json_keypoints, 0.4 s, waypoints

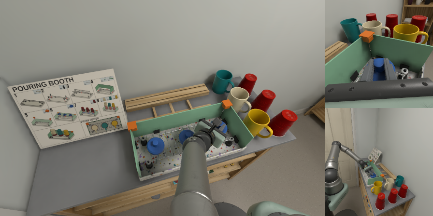R 310 -322 110, -37 -84 -39, -92 40 0, 22. Base. Camera 412 101 682, 22 -58 -78, -94 -35 -1
{"arm": {"points": [354.4, -220.5, 156.8, 329.4, -330.2, 110.0, 290.5, -313.1, 110.0]}, "base": [0.0, 0.0, 0.000]}

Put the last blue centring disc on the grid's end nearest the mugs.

{"arm": {"points": [354.0, -221.0, 148.8, 327.3, -330.0, 102.1, 292.0, -314.5, 102.1]}}
